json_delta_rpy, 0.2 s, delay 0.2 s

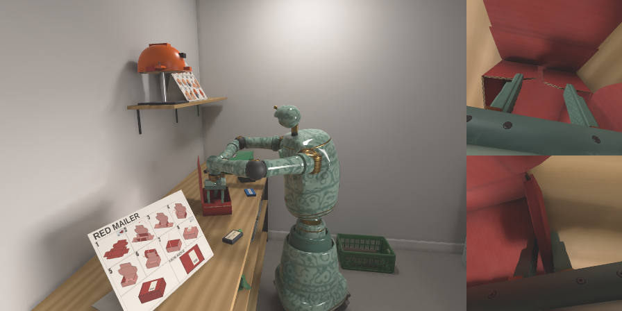R 581 -94 33, 24 4 -97, 3 -100 -3, 20. L 577 136 85, 2 -1 -100, 100 -1 2, 62. Base. Camera 563 1564 668, -6 -97 -23, -100 7 -3

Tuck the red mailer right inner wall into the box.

{"right": {"position": {"x": 3.1, "y": -0.1, "z": -3.8}, "rotation": {"roll": 0.3, "pitch": -5.8, "yaw": 0.0}, "grip": 0.08}, "left": {"grip": 0.57}, "base": {"forward": -0.1, "left": -0.1, "turn_left": -0.1}}
